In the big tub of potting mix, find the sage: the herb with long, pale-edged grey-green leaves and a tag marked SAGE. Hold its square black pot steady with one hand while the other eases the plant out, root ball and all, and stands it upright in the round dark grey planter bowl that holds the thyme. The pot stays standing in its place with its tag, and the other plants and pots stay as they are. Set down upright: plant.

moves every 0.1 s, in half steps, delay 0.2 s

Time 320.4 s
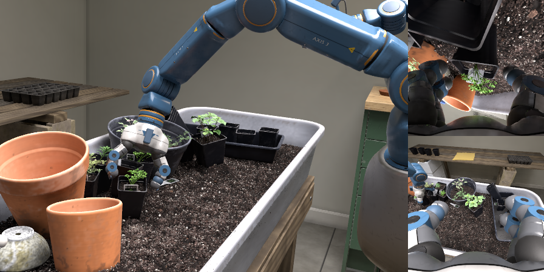C514 R571513587407531521523504597077t500449616i515549617m485549617e691462575 L466589505481587455595528514076t500550616i515452617m484452617e528494499

L519422485509502513500e540424465
L522424481516502521500e551416456
L524432478519502526500
L523440480521504530500
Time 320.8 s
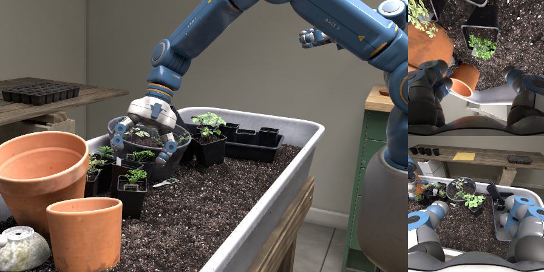C514 R571513587407532521523504597077t500449616i515549617m485549617e691462575 L470572503474588460593534514076t500550616i515452617m484452617e535480494

L523444483520504528500
L521450484518502524500
L516462487515502519500
L509476491509502513500
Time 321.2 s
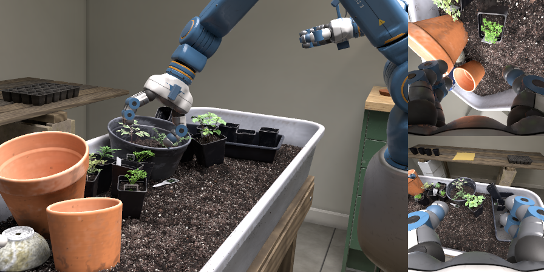C514 R571513587407531521523504597077t500449616i515549617m485549617e691462575 L475559499455585474584551519076t500550616i515452617m484452617e549463486

L504488495
hold
hold
hold
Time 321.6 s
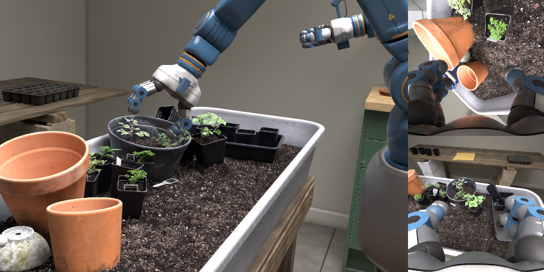C514 R571513587407531521523504597077t500449616i515549617m485549617e691462575 L477555497448583479580556521076t500550616i515452617m484452617e556457483

hold
hold
hold
hold
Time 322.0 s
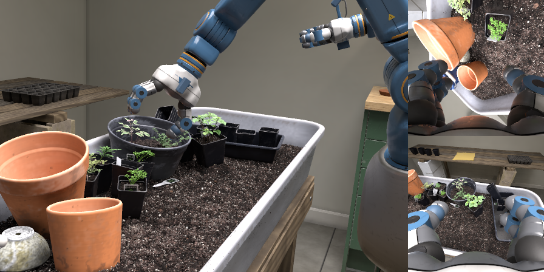C514 R571513587407531521523504597077t500449616i515549617m485549617e691462575 L477555497448583479580556521076t500550616i515452617m484452617e556457483

hold
hold
hold
hold
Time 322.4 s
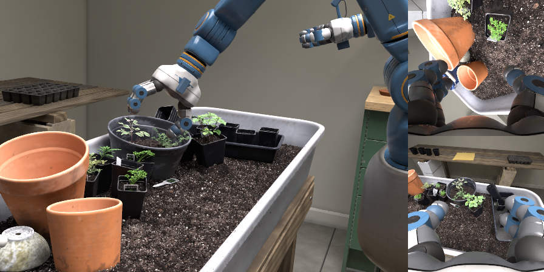C514 R571513587407531521523504597077t500449616i515549617m485549617e691462575 L477555497448583479580556521076t500550616i515452617m484452617e556457483

done
